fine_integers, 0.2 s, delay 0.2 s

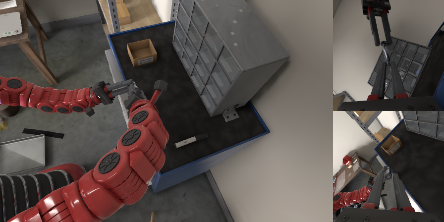R 699 67 160, 10 80 -60, 65 -51 -57, 24. L 696 124 113, 83 -28 47, 29 -49 -82, 12. Camera 628 -257 699, 23 38 -90, 93 -37 8
69918,6667,16034,-21342,-7255,-4961,2417,69572,12389,11328,-9618,9129,-20103,1180

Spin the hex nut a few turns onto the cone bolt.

69912,6710,16081,-15840,-18487,-10253,2417,69569,12392,11344,-9623,9120,-20102,0
